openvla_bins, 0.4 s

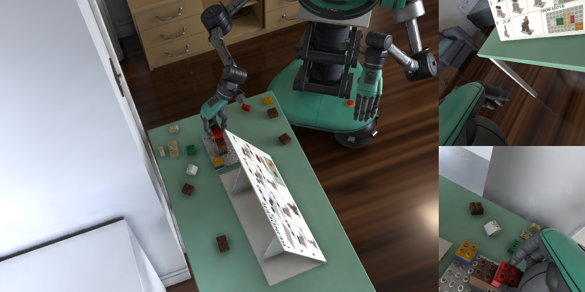R -10 -51 1762, 17 71 68, -93 34 -12, 14, tips 15 26 124, 15 65 125, 7 45 63, -10 42 56, -22 42 51. L 470 -143 1699, 8 53 84, 27 -83 49, 96, tips 15 12 123, 21 -106 124, 4 -106 125, -13 -107 122, -28 -104 102. Base. Camera 1546, -8 -53 -84

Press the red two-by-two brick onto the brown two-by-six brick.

128 133 137 128 127 127 0 128 128 128 128 128 128 128 128 128 128 128 128 128 128 128 128 128 128 128 128 128 255 128 128 128 128 128 128 128 128 128 128 128 128 128 128 128 128 128 128
